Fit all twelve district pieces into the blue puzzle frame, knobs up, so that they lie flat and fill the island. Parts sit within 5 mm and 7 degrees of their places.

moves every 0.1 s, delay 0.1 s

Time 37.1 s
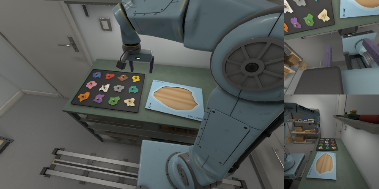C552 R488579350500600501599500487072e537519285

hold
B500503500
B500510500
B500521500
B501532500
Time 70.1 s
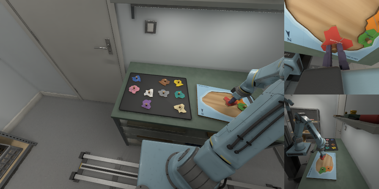C552 R638639345501600500594499534013e595536299

R540511479500504500500
R531517483
R521520489500502500500
R512519495
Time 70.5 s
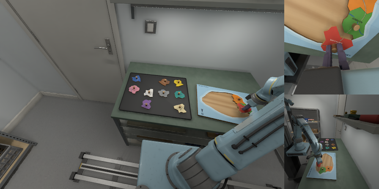C552 R655644335501600500595499530013e605541296

R504516498
R500509499
hold
hold
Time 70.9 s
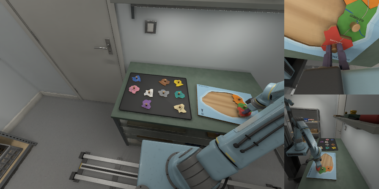C552 R658650334501600500596499529013e610545297

hold
R500500501
R501501501
R501502500
R500503500
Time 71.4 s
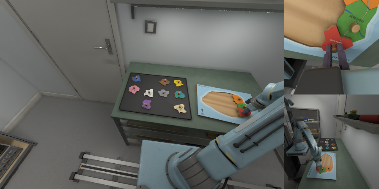C552 R658651334501600500596499529013e610545297

R500504500
R500505500
R500505499500499500500
R500505499
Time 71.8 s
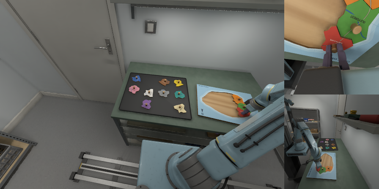C552 R658653334501600500596499529013e611546297

R501503500
hold
R500500500
hold
R500500500500500500510
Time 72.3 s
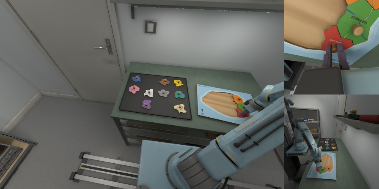C552 R659654334501600500595499530013e611547298

R500500500500500500509
hold
hold
hold
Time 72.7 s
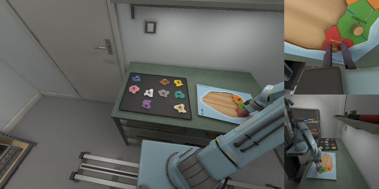C552 R659654334501600500595499530022e611547298

hold
R499489500
R496478501500499500500
R486473508500496500500
R475476516500492500500
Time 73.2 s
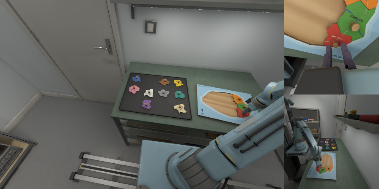C552 R657648334501600500595499531022e609544296

R464482523500489500500
R458489526500488500500
R456495528499487500500
R456498528499487500500
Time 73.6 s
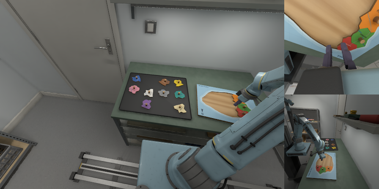C552 R641641345501600500589499547022e599538298

R456499529500487500500
R455500529500487500500
R456500528500487500500
R456500528500487501500
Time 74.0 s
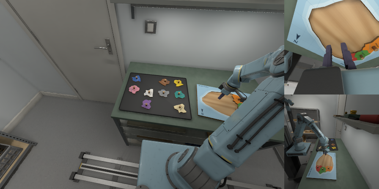C552 R624640356501600500579499561022e591536304

R456500528500487501500
R456500528501487500500
R455500529501487500500
R456500528500487500500
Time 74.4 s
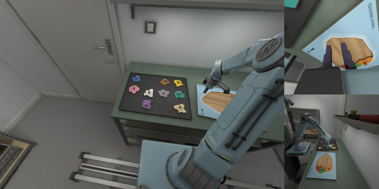C552 R602640370501600501563499578022e584536310

R457501528500487500500
R456500528500487500500
R455500528500487500500
R456500528500487500500
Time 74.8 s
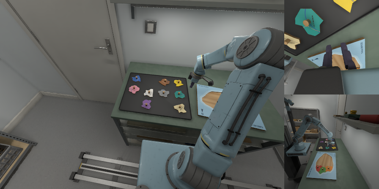C552 R585641381501600501548499587022e577538318

R456500528500487501500
R456501529500487501500
R457502528500487500500
R458503527501487500500
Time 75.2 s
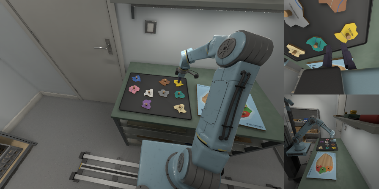C552 R563641395500600500528499596022e570543327

R463505524501489500500
R469507520500491500500
R476510515500493500500
R484512509500496500500
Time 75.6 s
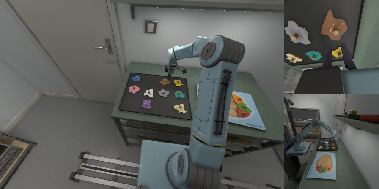C552 R547643405501600501512499599022e562550335

R493508504500498500500
hold
R500500500
hold
R500502500
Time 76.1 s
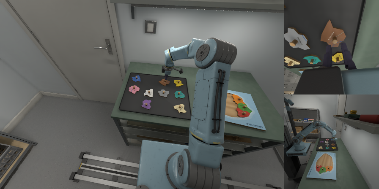C552 R544646407501600501509499600022e560553339

R501507500
R502514501501500500500
R501517501
R500516500
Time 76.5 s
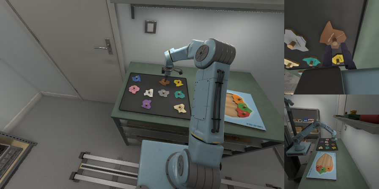C552 R545649407501600501509499600022e560554339

R500512501
R501508501
R500504501
hold
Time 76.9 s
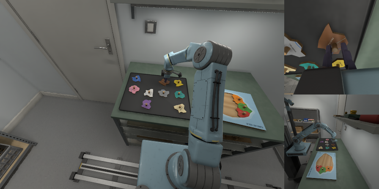C552 R545655407501600501509499600022e561557342

hold
R501500500500500500478
hold
R500500500
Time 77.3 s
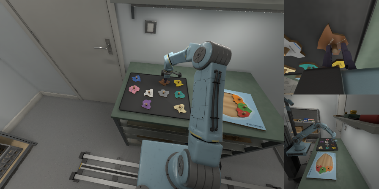C552 R545655407501600501509498600021e561557342

hold
hold
hold
R501490500500501500500
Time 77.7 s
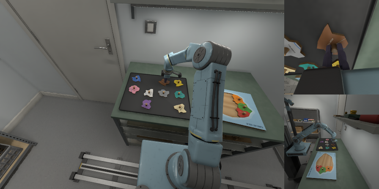C552 R545655407501600501509499600013e561557342

R503479499500503500500
R512471496500509500500
R524470492500516500500
R535475488500523500500
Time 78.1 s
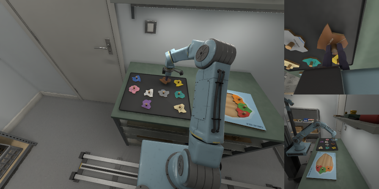C552 R547647407501600502516498599013e561553338

R541483486500527500500
R544491486499530500500
R544496485499530500500
R544498485500530500500
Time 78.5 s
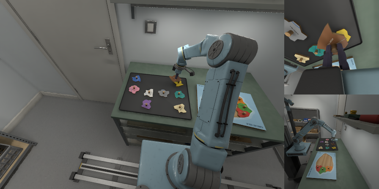C552 R562639402501600502548498588013e566546331

R545499485500530500500
R546500485500530500500
R544501485500530500500
R544500485500530499500
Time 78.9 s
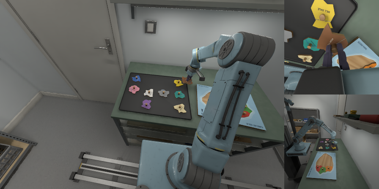C552 R584639394501600501585499552013e572543326

R545500485499530499500
R544500485499530500500
R545500485500530500500
R545500486500530500500
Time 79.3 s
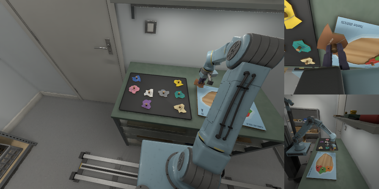C552 R604639387501600500600499508013e577544324

R544500486500530500500
R544501485500530500500
R545500485500530499500
R545502485500530500500
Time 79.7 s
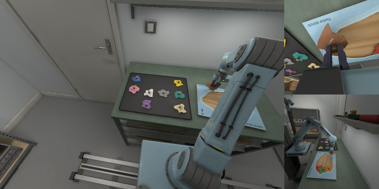C552 R624639381501600500593499463013e584546323

R544504485500530500500
R543507485500530500500
R540511487500527500500
R532516490500521500500
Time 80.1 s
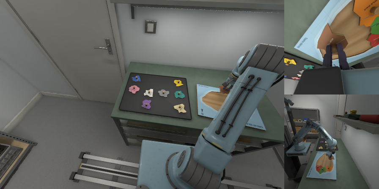C552 R643640374501600499566499425013e592551324

R523520493500515499500
R512519496500509499500
R504515498
R500508499
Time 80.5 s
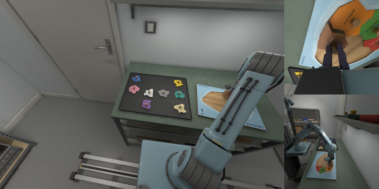C552 R654648370501600499546499411013e598558326

R499503500
hold
hold
R500502501
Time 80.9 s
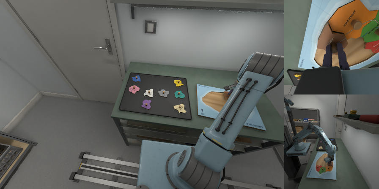C552 R654651370501600499545499411013e598559327

R500504500
R500505500
R501505500501500500500
R501506501
